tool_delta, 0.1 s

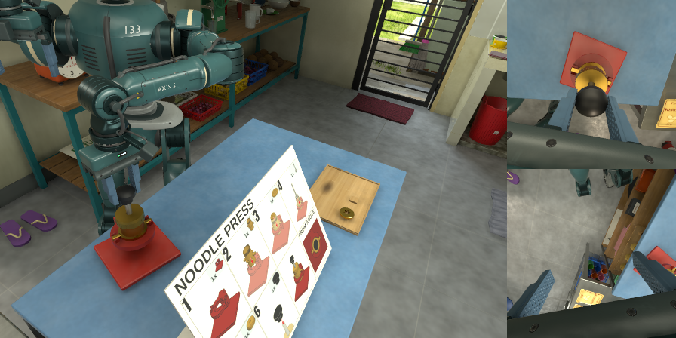R -498 313 733, 0 100 0, 100 0 5, 110. L -232 464 502, 0 100 0, -64 0 -77, 40. Base. Camera 662, 4 61 79, 100 -7 0

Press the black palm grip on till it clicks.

R500500500 L500500508500500500461 B500500500
